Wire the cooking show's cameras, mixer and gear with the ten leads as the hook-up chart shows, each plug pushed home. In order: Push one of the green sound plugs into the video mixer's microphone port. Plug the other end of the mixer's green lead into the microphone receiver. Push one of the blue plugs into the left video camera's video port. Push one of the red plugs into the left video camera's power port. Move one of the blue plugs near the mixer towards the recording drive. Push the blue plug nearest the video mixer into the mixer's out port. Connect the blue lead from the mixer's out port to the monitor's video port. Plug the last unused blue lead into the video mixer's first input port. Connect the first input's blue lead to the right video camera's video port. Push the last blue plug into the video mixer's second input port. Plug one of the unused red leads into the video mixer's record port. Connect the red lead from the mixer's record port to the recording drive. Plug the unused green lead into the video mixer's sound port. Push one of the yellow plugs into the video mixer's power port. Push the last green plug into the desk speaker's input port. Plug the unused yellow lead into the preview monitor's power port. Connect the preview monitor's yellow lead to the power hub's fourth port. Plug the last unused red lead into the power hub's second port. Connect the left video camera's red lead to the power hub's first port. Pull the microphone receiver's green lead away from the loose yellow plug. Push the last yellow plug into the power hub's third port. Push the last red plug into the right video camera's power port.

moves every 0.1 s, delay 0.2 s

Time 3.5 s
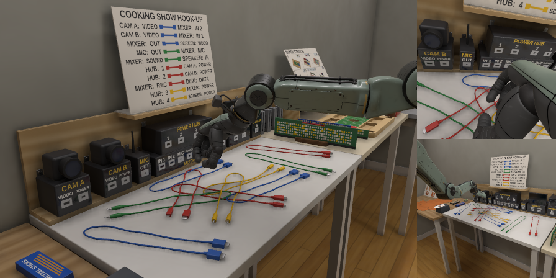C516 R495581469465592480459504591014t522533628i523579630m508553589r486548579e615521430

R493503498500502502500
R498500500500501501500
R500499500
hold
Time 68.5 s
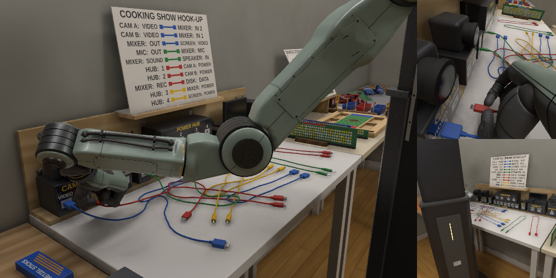C516 R432595444466590529571504570000t520542628i525568631m508554576r487551567e518547410

hold
R500500500
hold
R500500501501500502500
R499500501502500503500
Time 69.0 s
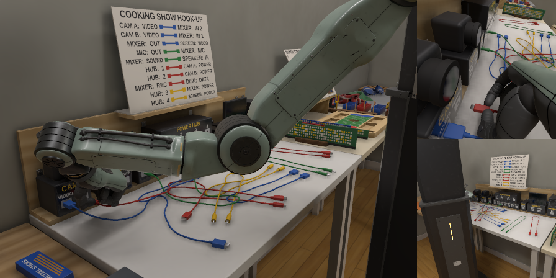C516 R432595445466590528571505570000t520542628i525568631m508554576r487551567e517547411

R497500503502500503500
R494500505502500503500
R492500507
R492500507
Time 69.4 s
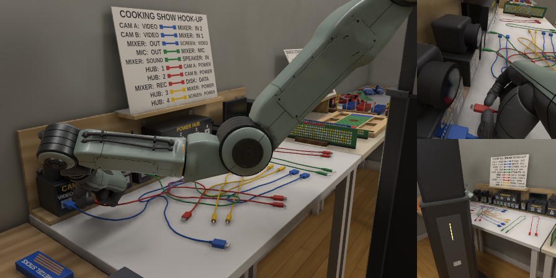C516 R431595446463588531571506570000t520542628i525568631m508554576r487551567e518547411

R493500505
R494499504499499501500
R495499503498499502500
R496499503498500502500
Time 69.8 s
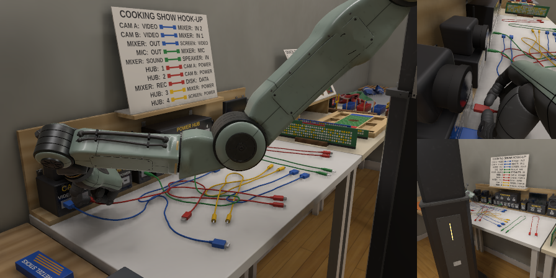C516 R427595449462587531571506570000t520542628i525568631m508554576r487551567e516545412

R495499504
R495500503499500501500
hold
hold
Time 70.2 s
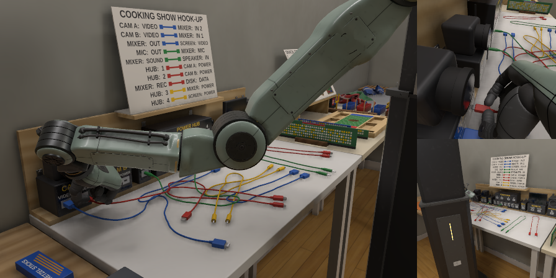C516 R426595449460587529571509570000t519542628i524568631m508554576r487551567e516545412

R497499502
hold
hold
R498500501
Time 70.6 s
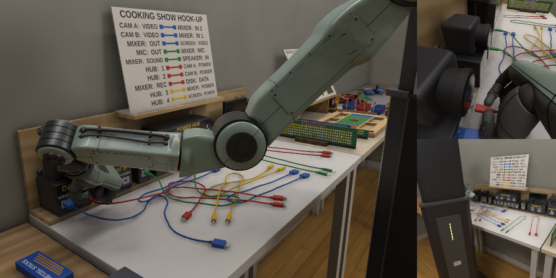C516 R426595449460587528571510570000t519542628i524568631m508554576r487551567e516545413

R500500500
R504500497
R508500494
R509500493
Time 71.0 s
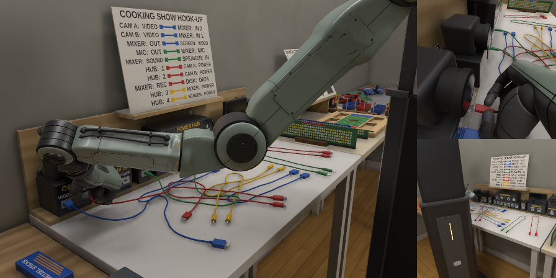C516 R427595449459587528571510570000t519542628i525568631m508554576r487551567e516546413

R509500493
R507500495
R504500497
R502501498
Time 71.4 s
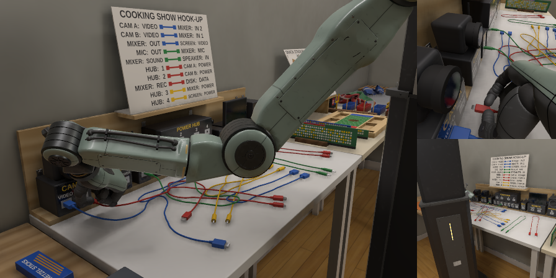C516 R430595446459587528570510570000t519542628i525568631m508554576r487551567e520549411

hold
hold
Rt508522487i505478483r500501500
hold
hold
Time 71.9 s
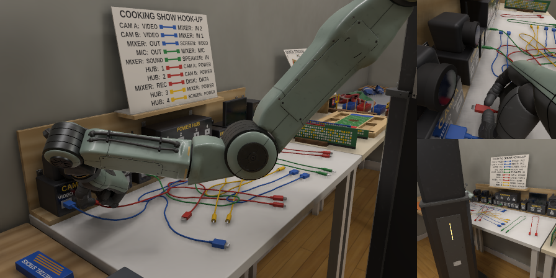C516 R431596445459587528570510570000t519542628i525568631m508554576r487551567e521550411

R499499501501501499500
R498499501502502497500
R495499503
R493499506501501499500
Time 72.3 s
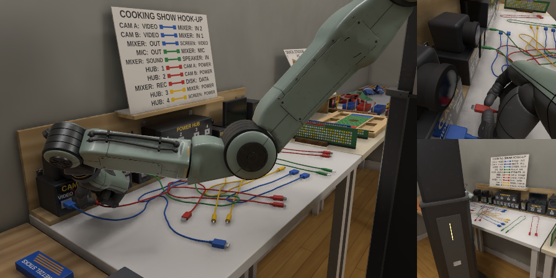C516 R431595446460587529571509570000t519542628i525568631m508554576r487552567e520549411

R492500507
R492500506
R493500505
R494499504
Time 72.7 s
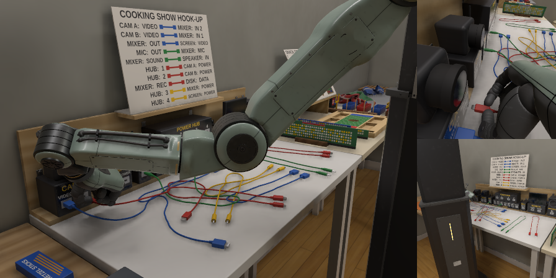C516 R428595448463587531572506569000t519542628i525568631m508554576r487552567e516545411

R495499503499500501500
R495500504
hold
hold
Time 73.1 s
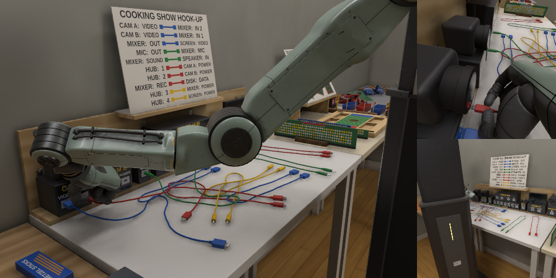C516 R426595449463588531572507569000t519542628i525568631m508554576r487552567e514543412

hold
R495500503
R493499504
R491499505
R490500506499500501500
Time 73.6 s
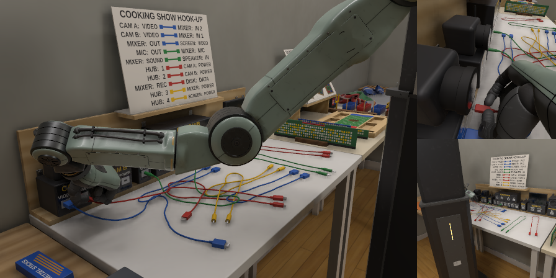C516 R426595450462588530572507569000t519542628i524568631m508554576r487552567e513543412

R490500506t506522488i505477484
R490500506
hold
hold
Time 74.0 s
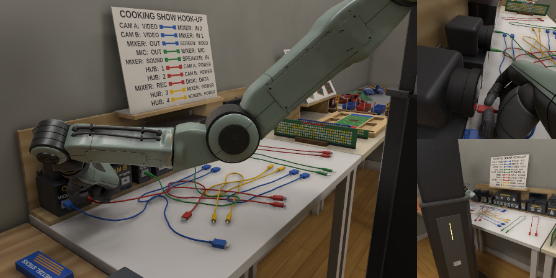C516 R425595450462588530572508569000t519543627i524569632m508554576r487552567e512542413

hold
hold
hold
hold
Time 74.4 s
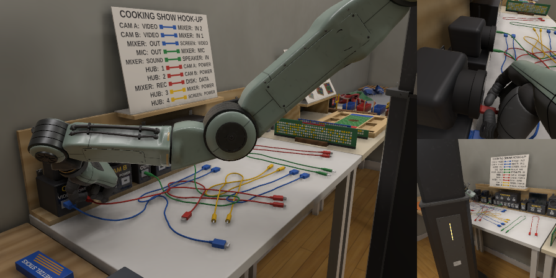C516 R424595451462588530572508569000t517543627i525569632m508554576r487552567e511541413

hold
hold
hold
hold
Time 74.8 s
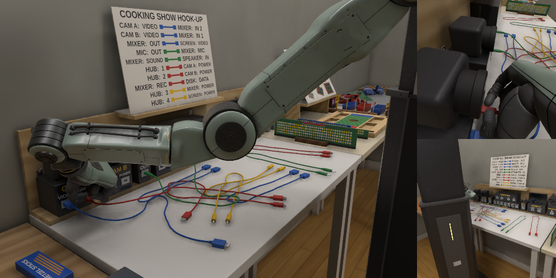C516 R424595451462588530572508569000t517543627i525569632m508554576r487552567e511541413

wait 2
R498501500
R500500498
R504500496
R508500493
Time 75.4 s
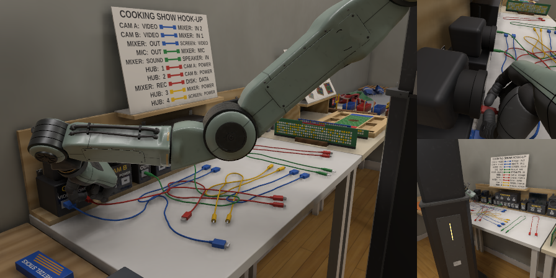C516 R424595451462588530572508569000t518543627i525569632m508554576r487552567e511541413

R511500491
R511500493
R508500495
R504500497
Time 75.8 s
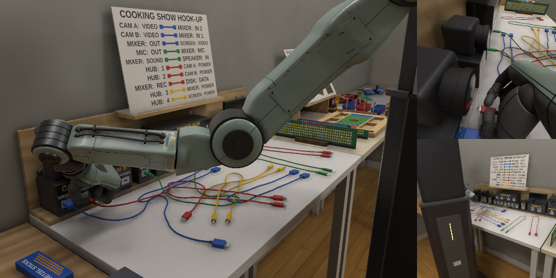C516 R427595448462588530572508569000t518543628i525569632m508554576r487552567e514544412

R502500499t508522487
hold
hold
hold
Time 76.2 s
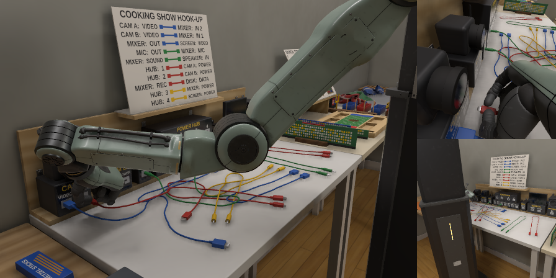C516 R429595447462588530572508569000t518543628i525569632m508554576r487552567e517546412

hold
hold
hold
hold
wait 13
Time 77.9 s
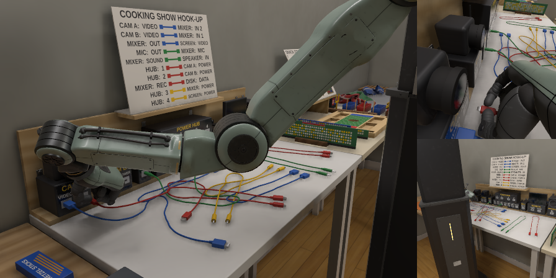C516 R429595447462588530572508569000t520543628i525569632m508554576r487552567e517546412

hold
R499499500500500497500
R498498500500499495500
R495498502500499496500
R493499505500499497500
R492499506
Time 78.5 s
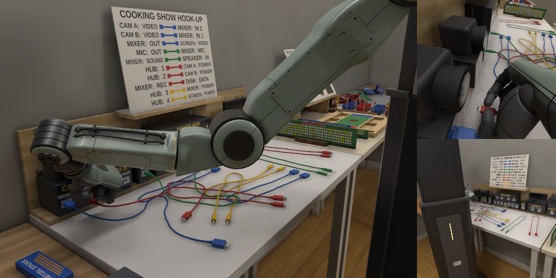C516 R428594448466589529572505569000t520543628i525569632m508554576r487552567e515544412

R493500506
R494500505
R495500503
R495499502
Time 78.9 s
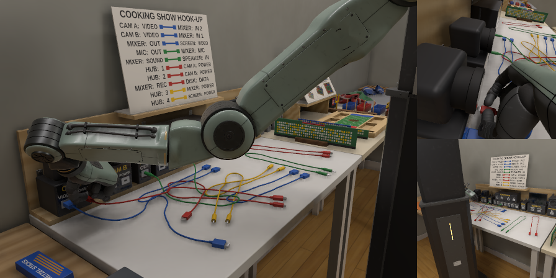C516 R425594450467590529572503570000t520543628i525569632m508554576r487552567e510540413

R495499502
R496499502
hold
hold
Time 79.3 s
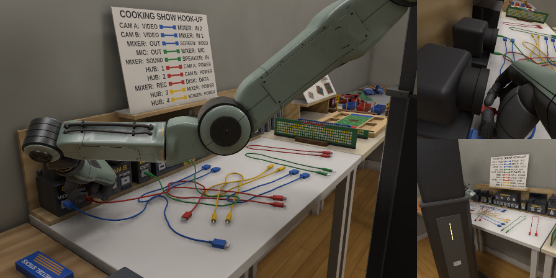C516 R424594451468590529572503570000t520543628i525569632m508554576r487552567e509538413

hold
R495499502
R493499503501500501500
R492499504
R492500503
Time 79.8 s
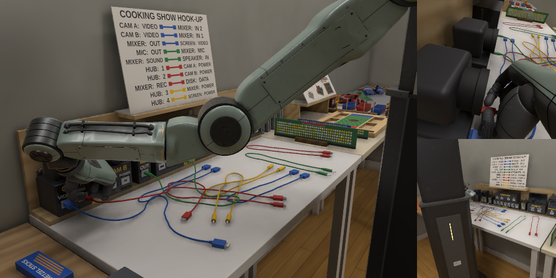C516 R424594451468590529572503570000t520543628i524569632m508554576r487552567e509538413

hold
hold
Rt506521488i505476482
hold
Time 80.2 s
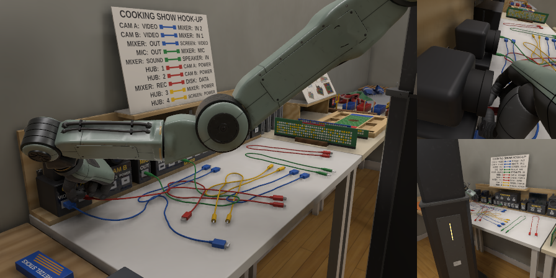C516 R423594452467590530572503570000t519543627i524569632m508554576r487552567e508537413

Rt506519490
hold
hold
R498500499
R501500498
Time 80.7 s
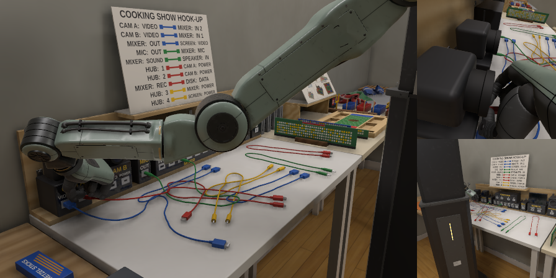C516 R423594452467590530572503570000t520544626i525570633m508554576r487552567e507536413

R504500495
R508500493
R511500493
R511500493t505519491i505475480
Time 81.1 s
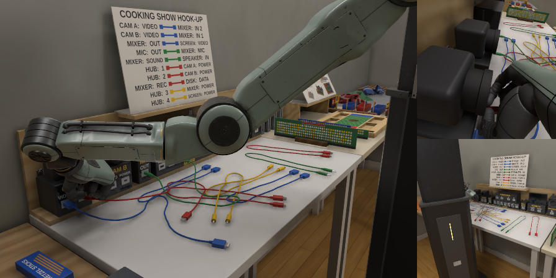C516 R423594451467590530572503570000t520544626i525569633m508554576r487552567e509538413

R507500495
R504500497
R503500498
hold
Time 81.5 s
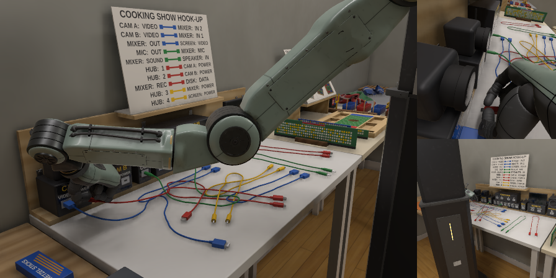C516 R428594448467589530571504570000t520544626i525569633m508554576r487552567e513543412

R500500500
hold
hold
hold
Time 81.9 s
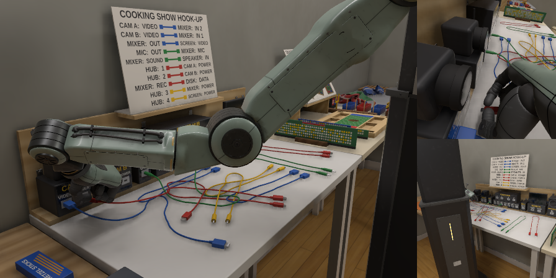C516 R428594448467589530572503570000t520544626i525569633m508554576r487552567e514543411

hold
hold
hold
hold
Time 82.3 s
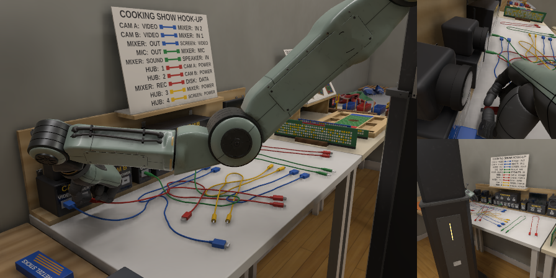C516 R428594448467589530572503570000t520544627i525569633m508554576r487552567e514543411

hold
hold
hold
hold
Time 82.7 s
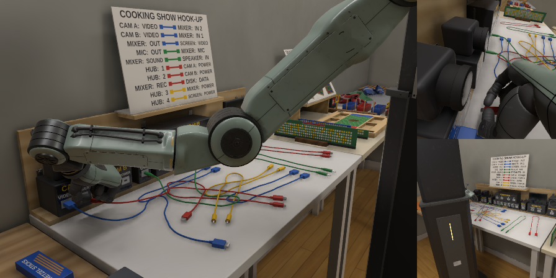C516 R428594448467589530572503570000t520544627i525569633m508554576r487552567e514543411

hold
hold
hold
hold
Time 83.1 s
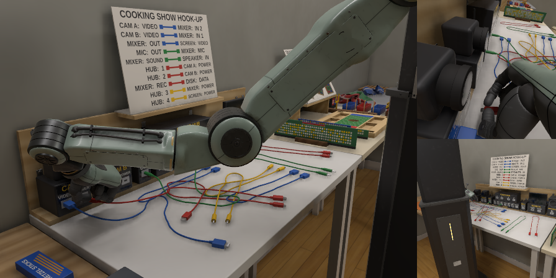C516 R428594448467589530572503570000t520544627i525569633m508554576r487552567e514543411

Rt505519491i506475479
hold
hold
hold
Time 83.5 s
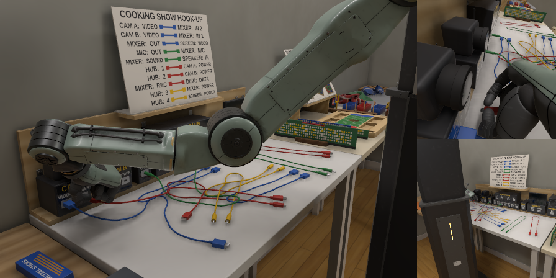C516 R428594448467589530572503570000t520544627i525569633m508554576r487552567e514543411

Rt505522487i505478483
Rt504521487i503484491
hold
Rt501498503i499502504m500499513r500496513
